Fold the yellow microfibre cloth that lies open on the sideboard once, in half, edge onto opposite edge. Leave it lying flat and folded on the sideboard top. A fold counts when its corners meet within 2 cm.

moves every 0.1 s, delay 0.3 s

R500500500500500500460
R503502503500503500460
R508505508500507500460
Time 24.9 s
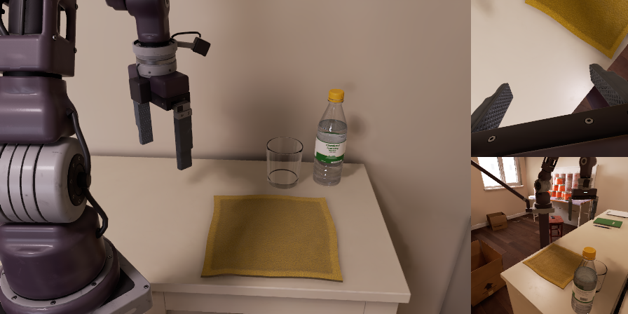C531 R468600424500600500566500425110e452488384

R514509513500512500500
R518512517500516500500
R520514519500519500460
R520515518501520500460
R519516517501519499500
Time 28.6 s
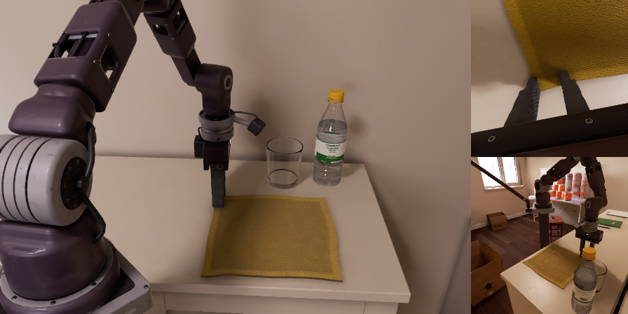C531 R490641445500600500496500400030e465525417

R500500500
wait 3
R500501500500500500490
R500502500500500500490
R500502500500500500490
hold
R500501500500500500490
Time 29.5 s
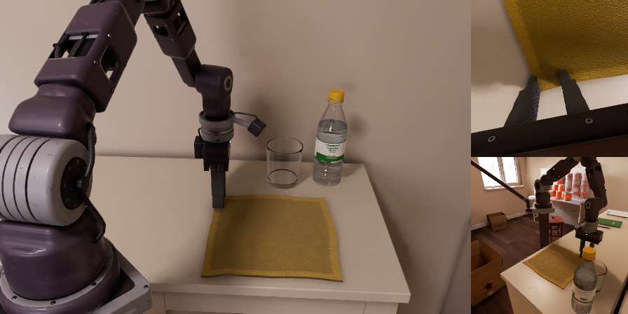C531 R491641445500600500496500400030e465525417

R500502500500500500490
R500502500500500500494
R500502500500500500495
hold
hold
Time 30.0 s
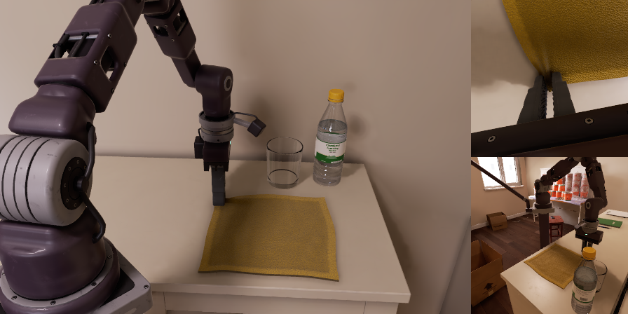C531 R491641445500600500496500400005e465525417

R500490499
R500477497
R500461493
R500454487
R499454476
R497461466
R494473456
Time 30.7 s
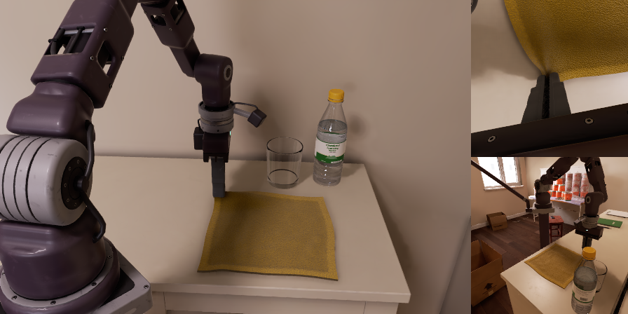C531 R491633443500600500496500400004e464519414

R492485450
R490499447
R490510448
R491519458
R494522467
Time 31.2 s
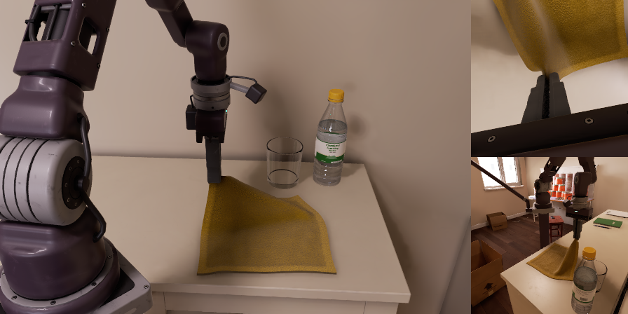C531 R489617427500600501496501400004e461502401

R497516481
hold
hold
hold
hold
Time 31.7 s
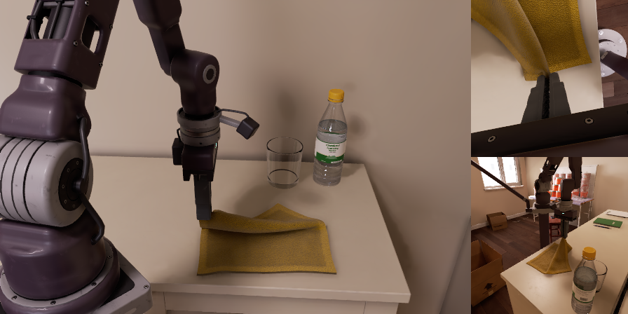C531 R485624409500600500496500400004e464500399

R498505494500498500500
R497509488500496500500
R497515484500496501500
R498518484500496501500
R500521485
R501521488499499501500
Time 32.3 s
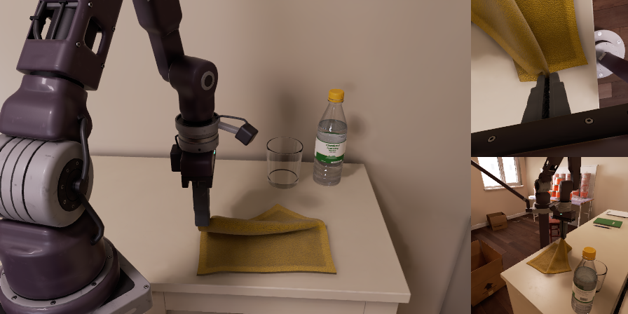C531 R485626407500600500499500400004e466501399

R501517492
R500512496499500501500
hold
R500502499
hold
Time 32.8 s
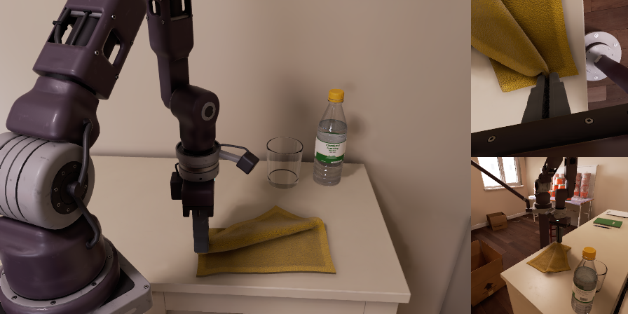C531 R484635401499600499502499400004e474508403

hold
R500500500500500500513
R500499500
hold
hold
hold
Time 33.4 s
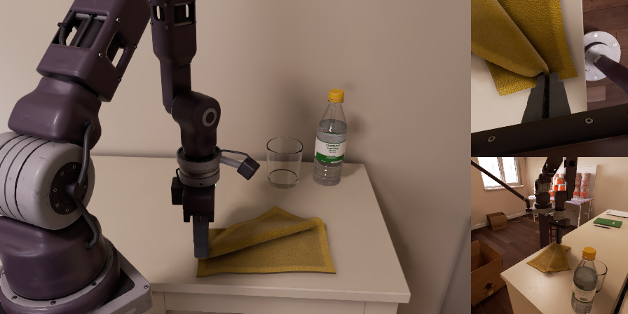C531 R484637400498600499502499400004e475509403

R500498500499500500511
R500489498
R502479499
R512472509500499500500
R523473523501498499500
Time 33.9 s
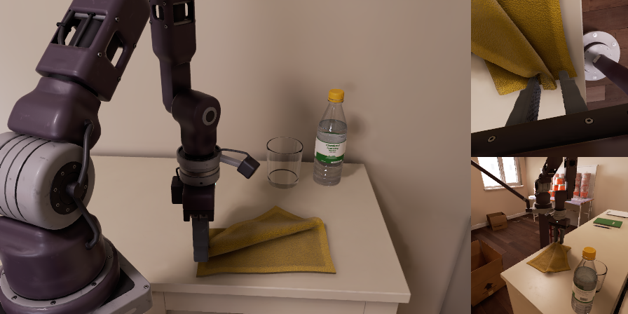C531 R484636400498600498502498400028e475509403

R533480535502497499500
R538488540501497499500
R542494544501498499500
R542498544
R542503544501502499500
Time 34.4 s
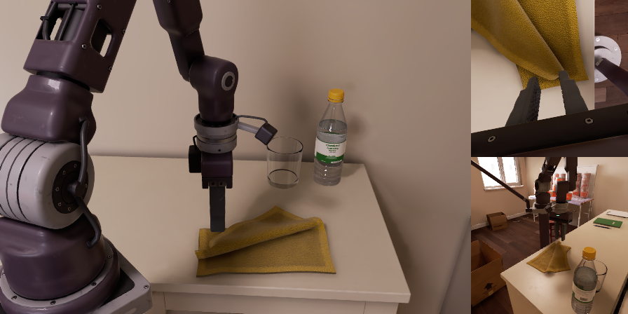C531 R493625409499600499505499400028e471501398

R540507543501503500500
R537512539501503500500
R531515533501503499500
R522517524
R515516516
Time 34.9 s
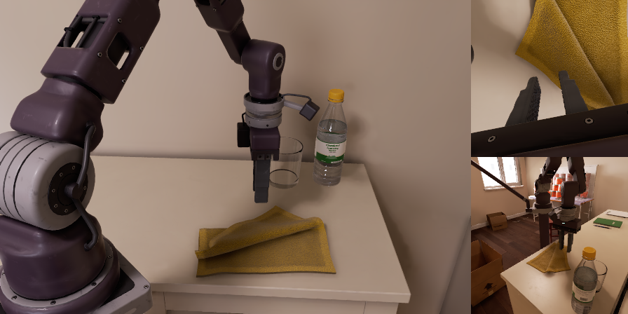C531 R513625429499600499504499400028e479511404

R508511509501500500500
hold
hold
hold
R499507497500499500500
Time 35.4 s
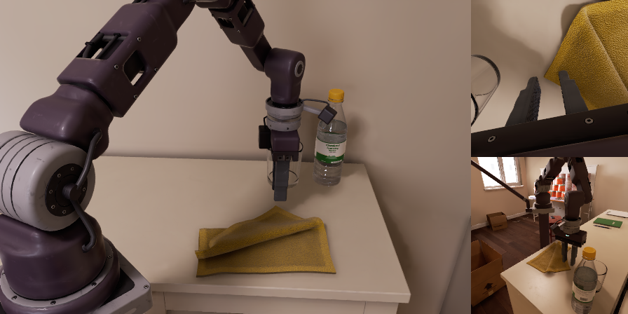C531 R521632438499600499501499400028e486523409

R497515493500498500500
R497522493500497500500
R498522496
R500517498
R500510499
R500504500
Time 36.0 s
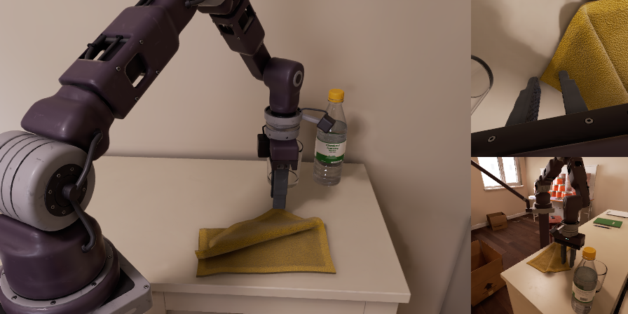C531 R521636436499600500504500400028e486525410

R500502500500500500490
R500502500500500500490
R500503500500500500490
hold
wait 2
R500502500500500500491
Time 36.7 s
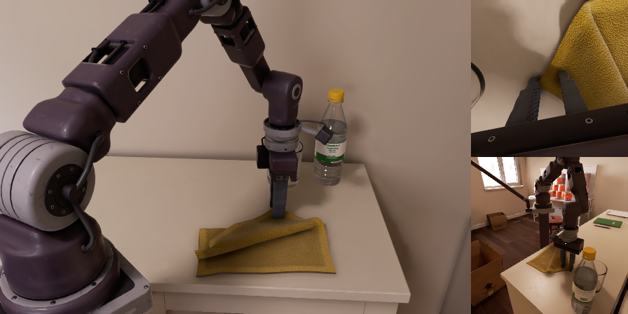C531 R520641436499600500504500400028e487528411

R500502500500500500491
R500502500501500500491
R500501500
R500499500500499500500
R501490497500497500495
R503480493500494500495
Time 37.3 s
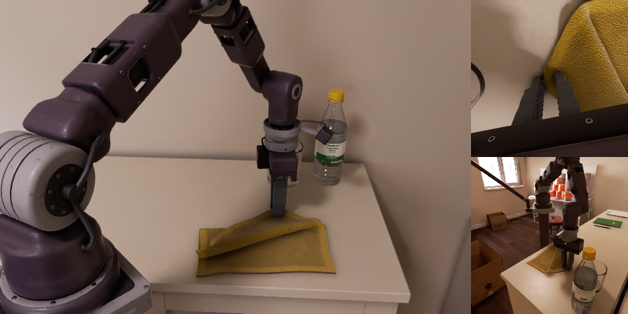C531 R521641436500600500504500400013e487528411

R506472486503491501500
R509470481505487501500
R511472476508485502500
R512476474510484502500
R511482473512484504500
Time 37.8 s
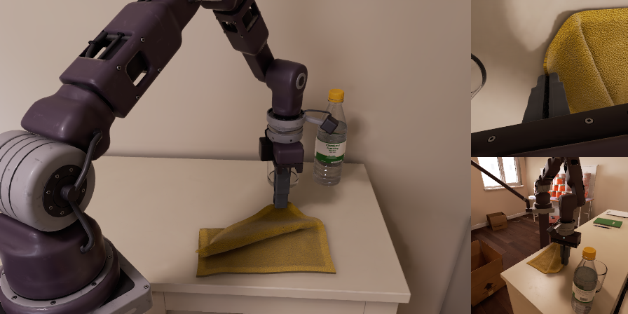C531 R522633432499600502513502401003e488522407

R509487474512485505500
R507491474513486507500
R505493473514487507500
R505495472514487507500
R506498471514487508500
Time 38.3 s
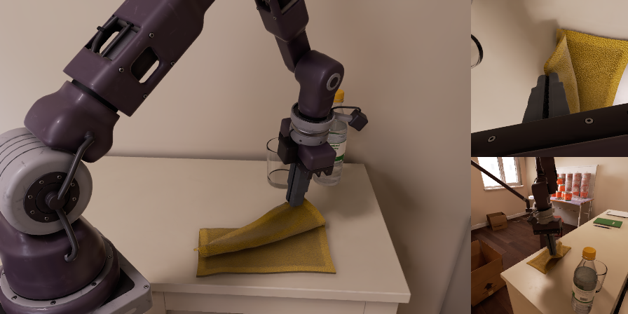C531 R527624420492598519537521409003e500510387

R507502472513488508500
R508505472513490509500
R507506476511492508500
R506507481508493506500
R504505489505496503500
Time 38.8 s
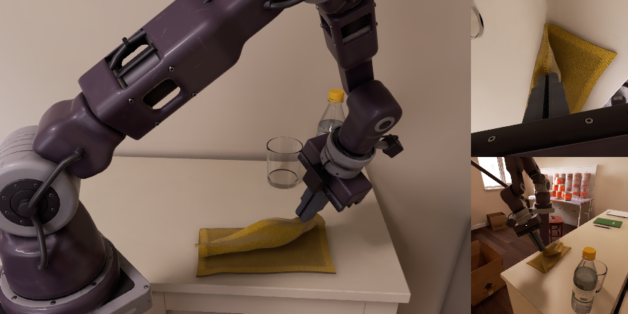C531 R529623407475589537550545426003e516512361

hold
hold
R500500500
hold
hold
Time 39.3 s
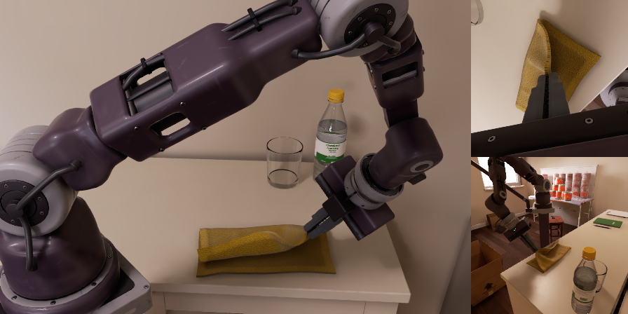C531 R532625400466583544552556435003e524521348

hold
R503503494503498503500e508513487
R506507489507496506500
R510512485510494509500
R510516485513495511500
R509518487512497511500
R506517491511499509500
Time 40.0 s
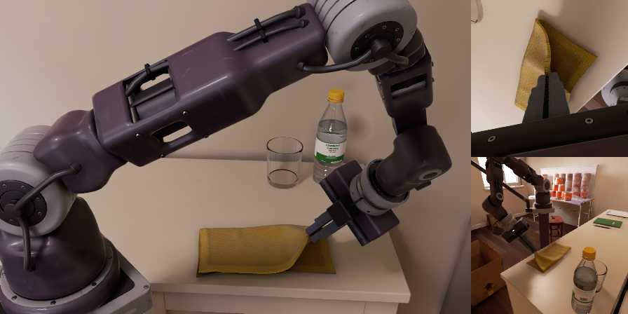C531 R533626399462580546551559438003e526525344

R505515495507500506500
R504513497505500504500
R503509498502500502500
hold
hold
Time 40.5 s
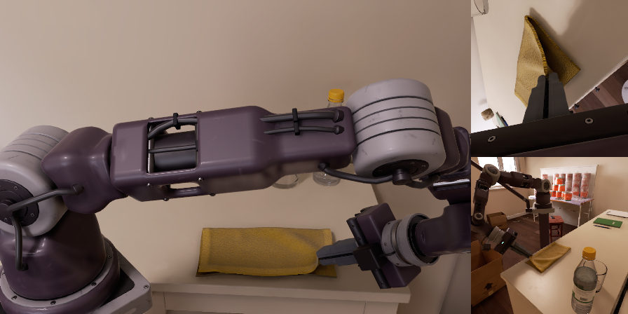C531 R536633393448564556544577453002e533546334

hold
R501499500500500500512
hold
hold
hold
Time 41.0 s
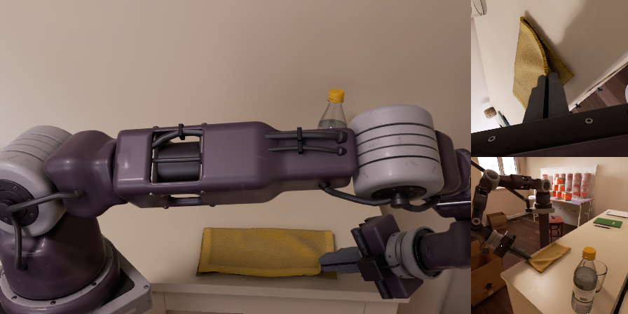C531 R537636393447562558542578454002e533550334

hold
R501499499
R506494493
R511488487499500500536
R514479484497500497500
R512473484493500494500
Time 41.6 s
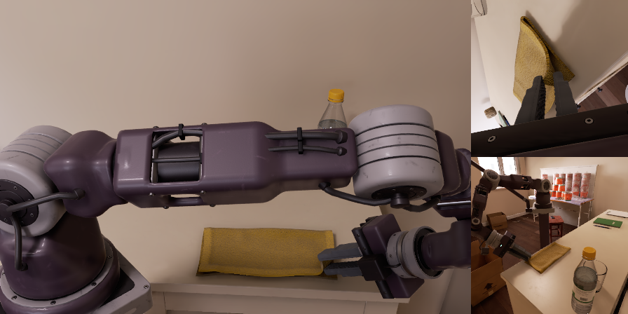C531 R537635393447562558542578454014e533550334

R508467484489500490500
R502466485487500488500
R497464486487500488500
R494465486488500489500
R493469489489499491500
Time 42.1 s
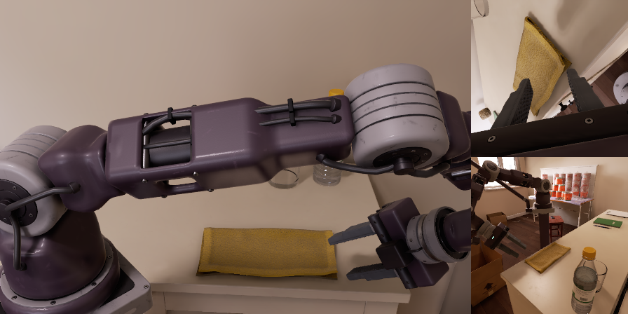C531 R542625386452570552547571448050e531538332

R493474491491499492500
R495485495
hold
R500499500
hold
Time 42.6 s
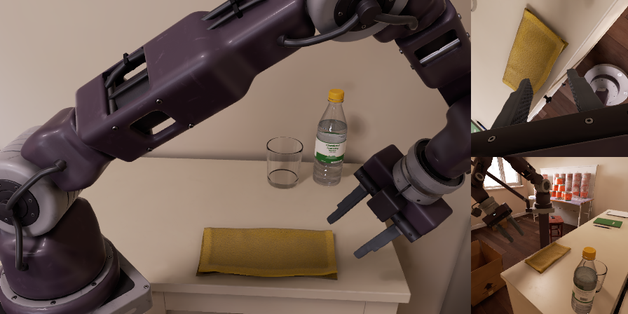C531 R540610380466586537558551436050e518512337

hold
hold
hold
hold
hold
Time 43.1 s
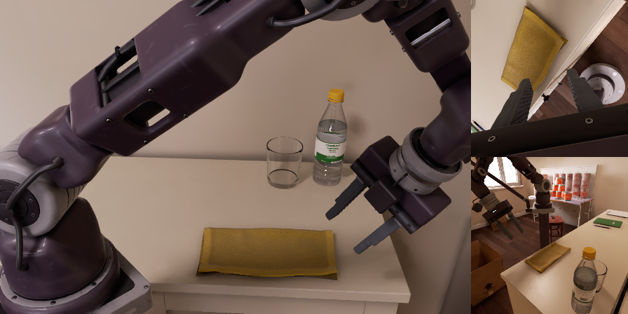C531 R540608379467587536559549436050e517510337

hold
hold
hold
hold
hold
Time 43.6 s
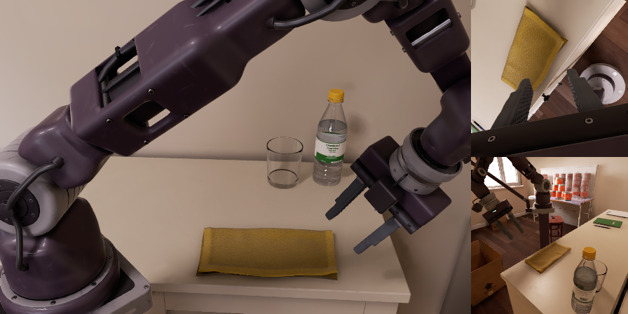C531 R540608379467587536559549436050e517511337

hold
hold
hold
hold
hold
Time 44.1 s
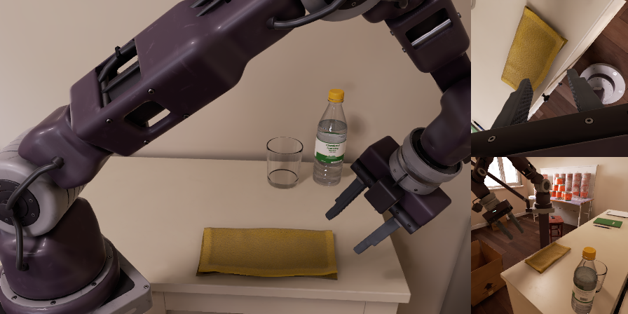C531 R540608379467587536559549436050e517511337

done
